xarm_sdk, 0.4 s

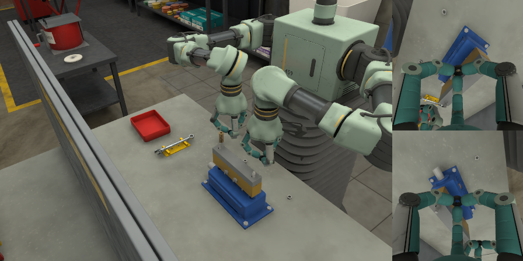R 415 21 180, 0 0 -100, -58 81 0, 14, tips 0 -16 132, 13 7 132, -12 7 132. L 420 166 182, -1 -1 -100, 43 90 -1, 14, tips 0 16 133, 12 -7 132, -12 -7 132. Base. Camera 893 621 777, -40 -69 -60, -83 55 -7
right.set_servo_cartesian([414.6, 20.5, 180.1, -179.9, -0.3, -144.5])
right.set_gripper_position(83)
right.move_thumb(0.0, -15.9, 132.1)
right.move_index(13.2, 7.3, 131.5)
right.move_middle(-12.3, 6.7, 131.8)
left.set_servo_cartesian([419.9, 166.4, 181.5, -179.6, -0.1, 154.4])
left.set_gripper_position(82)
left.move_thumb(0.0, 16.0, 132.5)
left.move_index(12.3, -7.3, 132.2)
left.move_middle(-12.2, -7.3, 132.4)
base.move(0.0, 0.0, 0.0)

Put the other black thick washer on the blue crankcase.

right.set_servo_cartesian([468.7, 34.4, 180.3, -179.8, -0.3, -149.5])
right.set_gripper_position(2)
right.move_thumb(0.0, -13.7, 130.3)
right.move_index(9.9, 5.2, 129.2)
right.move_middle(-8.8, 5.2, 130.3)
left.set_servo_cartesian([468.4, 187.3, 179.6, -179.8, 0.1, 150.3])
left.set_gripper_position(1)
left.move_thumb(0.0, 13.0, 131.1)
left.move_index(7.8, -5.2, 129.3)
left.move_middle(-7.7, -5.0, 129.2)
base.move(0.1, 0.0, 0.0)
